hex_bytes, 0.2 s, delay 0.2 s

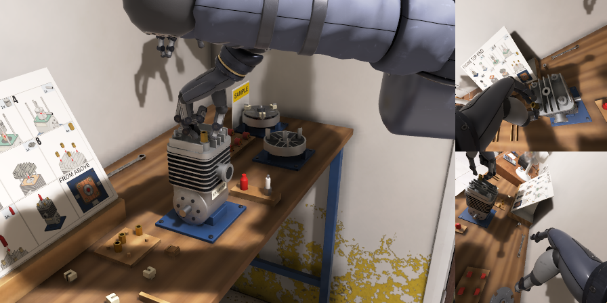R -113 288 1237, 0 100 0, -69 0 -73, 96, tips 15 -12 123, 24 104 125, 7 106 125, -10 40 66, -21 39 59. L -49 361 869, 1 100 1, 97 -1 -22, 19, tips 15 -30 125, 24 -64 125, 6 -64 125, -10 -40 66, -21 -39 59. Base. Camera 1380, -1 42 91, 100 1 0

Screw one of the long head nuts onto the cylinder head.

80080080080080080000080080080080080080080080080080080080080080080080080E7FD80A80A321CD2800800800800800800800800800800800800800800800800800800
